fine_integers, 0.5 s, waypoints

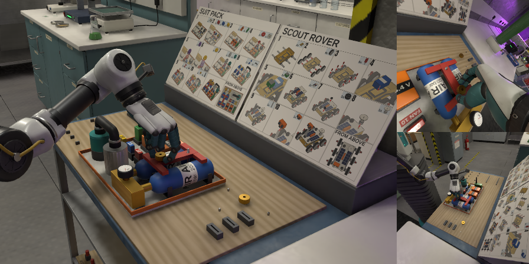R 477 -358 77, 0 1 -100, -2 -100 -1, 25, tips 14 26 124, 24 67 125, 6 65 125, -10 43 56, -22 42 50. Base. Camera -265 -833 535, 81 41 -42, 45 -89 0
47690,-35825,7699,-31351,392,24,2516,1353,2589,12433,2380,6681,12546,618,6530,12504,-1010,4275,5577,-2202,4195,5045,0,0,0

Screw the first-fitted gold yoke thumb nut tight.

47529,-35834,7786,-27535,-15041,-14,3061,1399,2423,12434,2378,6874,12546,618,6946,12504,-1002,4029,6292,-2092,3973,5812,-19,-6,0
